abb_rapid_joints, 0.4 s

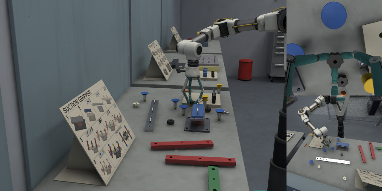R joints 80 38 -98 93 -100 77 12, 505 -114 54, 1 -1 -100, -71 -70 0, 26, tips 0 -17 197, 17 11 199, -17 11 199. Torso joints 456. Base. Camera 470 1703 603, 16 -95 -27, -99 -16 0
MoveAbsJ [80.2,38.2,-97.7,92.9,-99.6,76.8,11.9], vmax, fine, tool0;
g_MoveTo 25.5;
Set_thumb [0.0,-17.4,196.7];
Set_index [16.6,11.1,198.9];
Set_middle [-16.9,10.9,198.9];
Set_torso [456.0];
Set_base [0.0,0.0,0.0];

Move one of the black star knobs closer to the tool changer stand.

MoveAbsJ [83.8,38.1,-95.9,95.4,-96.5,81.4,13.6], vmax, fine, tool0;
g_MoveTo 61.8;
Set_thumb [0.0,23.7,177.6];
Set_index [-38.0,-22.4,162.1];
Set_middle [38.0,-22.4,162.0];
